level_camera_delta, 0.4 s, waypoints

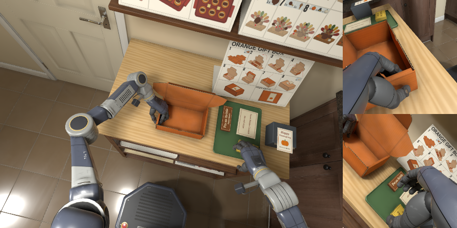R 339 773 116, -2 99 14, -10 -14 99, 59, tips 15 10 125, 21 84 126, 4 84 125, -12 84 122, -28 86 109. L 22 930 311, -4 91 -41, -97 6 23, 3, tips 22 -38 122, 27 -56 127, 4 -57 123, -13 -56 121, -28 -87 110. Base. Camera 1876, 9 93 35, 100 -9 0

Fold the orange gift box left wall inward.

R499500500500500500501t500500500i499500500r500500500l500499500 L500500499500500500497t497476488i493519492m500503499r500503499l500498499
